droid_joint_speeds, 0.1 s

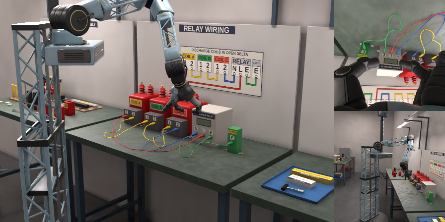R joints -46 73 -46 126 -56 -69 -58, 595 144 244, 26 43 -87, -84 54 2, 48, tips 0 -37 158, 30 125 157, 0 35 160, -30 117 164. Torso joints 922. Base. Camera 459 -1898 763, 1 97 -24, 100 -1 0

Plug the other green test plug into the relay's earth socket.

[0.02, -0.03, -0.02, 0.07, 0.00, -0.05, -0.08, 0.69, 0.000, 0.000, 0.000, 0.000, 0.000, 0.000, 0.000, 0.000, 0.000, 0.000, 0.000, 0.000, 0.000, 0.000, 0.000, 0.00]
